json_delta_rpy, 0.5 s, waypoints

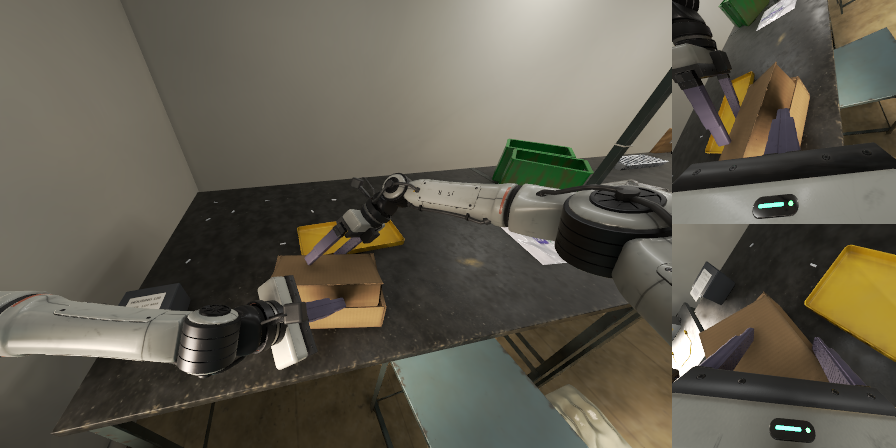R 588 27 102, 0 64 -77, 63 -59 -50, 110. L 436 -4 110, 55 -60 -57, -83 -38 -41, 0. Base. Head 0 37. Camera 157 0 531, 80 0 -60, 0 -100 0

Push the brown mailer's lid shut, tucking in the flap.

{"right": {"position": {"x": -2.0, "y": 0.0, "z": -4.0}, "rotation": {"roll": 0.0, "pitch": 0.4, "yaw": 0.1}}, "left": {"position": {"x": -25.0, "y": 0.0, "z": 25.0}, "rotation": {"roll": 0.5, "pitch": 0.5, "yaw": -0.1}}, "base": {"forward": 0.0, "left": 0.1, "turn_left": 0.0}, "head": {"pan": 0.1, "tilt": 0.0}}
